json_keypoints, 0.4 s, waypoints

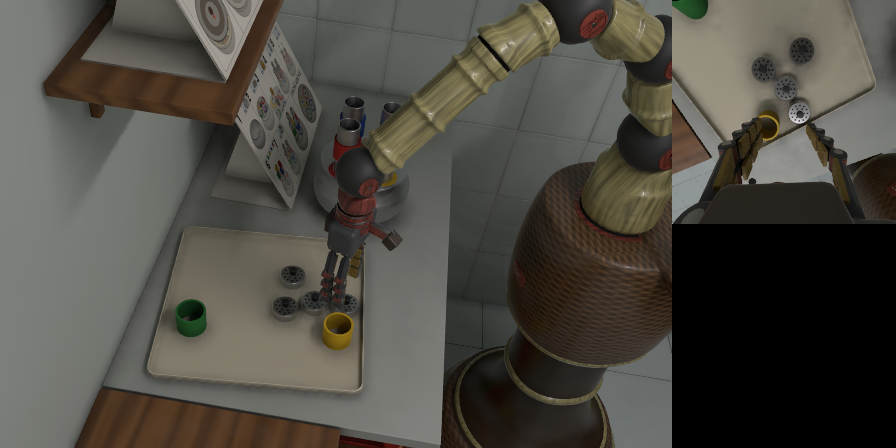R 634 120 121, -1 -1 -100, -61 -79 1, 72. Camera 883 1023 1168, -17 -70 -69, -98 15 9
{"arm": {"points": [634.9, 121.1, 240.6, 662.2, 156.3, 120.1, 606.0, 83.7, 121.1]}}

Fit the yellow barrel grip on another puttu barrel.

{"arm": {"points": [643.7, 162.8, 207.3, 671.1, 199.3, 87.2, 616.0, 125.9, 87.4]}}
